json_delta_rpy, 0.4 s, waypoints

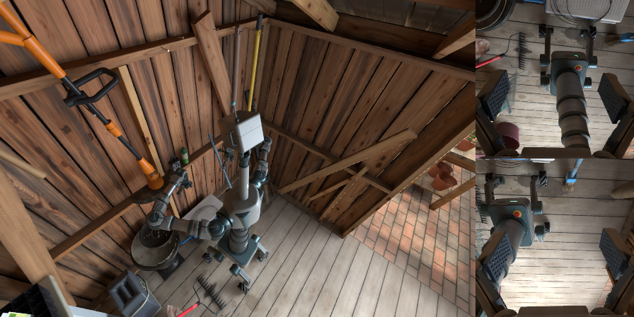R 350 -283 989, 0 0 -100, 0 -100 0, 96. L 439 113 987, 0 -1 -100, 0 -100 1, 96. Base. Camera -277 581 2241, 36 -57 -74, -81 -58 6

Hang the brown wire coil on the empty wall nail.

{"right": {"position": {"x": -0.4, "y": -6.8, "z": -2.5}, "rotation": {"roll": 0.5, "pitch": 0.0, "yaw": -0.1}}, "left": {"position": {"x": 0.0, "y": -6.9, "z": 0.9}, "rotation": {"roll": 0.5, "pitch": 0.0, "yaw": 0.0}}, "base": {"forward": 0.0, "left": -12.6, "turn_left": -0.1}}
